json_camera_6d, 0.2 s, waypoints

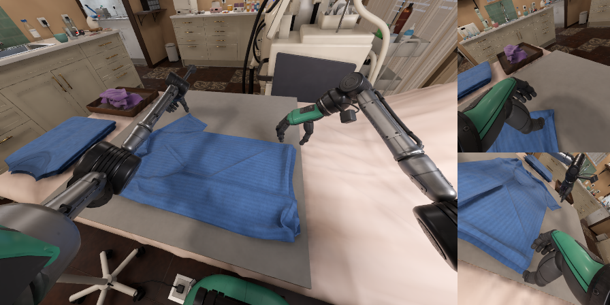R 225 -44 544, 4 68 73, -94 -22 26, 52, tips 15 13 124, 21 80 125, 4 80 125, -13 81 122, -28 83 110. L -227 -212 728, 15 37 92, 87 39 -30, 50, tips 15 -14 124, 21 -79 125, 4 -79 125, -13 -79 121, -28 -81 110. Base. Head 15 35. Camera 1215, -6 -68 -73
{"right": {"position": [0.225, -0.044, 0.544], "rotation": [-0.332, 0.700, -0.632, -0.942, -0.215, 0.257], "gripper": 0.052, "thumb": [0.015, 0.013, 0.124], "index": [0.021, 0.080, 0.125], "middle": [0.004, 0.080, 0.125], "ring": [-0.013, 0.081, 0.122], "little": [-0.028, 0.083, 0.110]}, "left": {"position": [-0.227, -0.212, 0.728], "rotation": [0.466, -0.845, 0.263, 0.872, 0.390, -0.296], "gripper": 0.050, "thumb": [0.015, -0.014, 0.124], "index": [0.021, -0.079, 0.125], "middle": [0.004, -0.079, 0.125], "ring": [-0.013, -0.079, 0.121], "little": [-0.028, -0.081, 0.110]}, "base": [0.000, 0.000, 0.000], "head": [0.263, 0.611]}

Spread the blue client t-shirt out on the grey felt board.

{"right": {"position": [0.223, -0.043, 0.538], "rotation": [-0.335, 0.702, -0.629, -0.941, -0.220, 0.256], "gripper": 0.049, "thumb": [0.015, 0.015, 0.124], "index": [0.021, 0.079, 0.125], "middle": [0.004, 0.080, 0.125], "ring": [-0.013, 0.081, 0.122], "little": [-0.028, 0.082, 0.110]}, "left": {"position": [-0.233, -0.215, 0.717], "rotation": [0.512, -0.818, 0.262, 0.846, 0.427, -0.319], "gripper": 0.047, "thumb": [0.015, -0.017, 0.124], "index": [0.021, -0.078, 0.125], "middle": [0.004, -0.078, 0.125], "ring": [-0.013, -0.078, 0.121], "little": [-0.028, -0.081, 0.110]}, "base": [0.001, 0.000, 0.000], "head": [0.263, 0.611]}
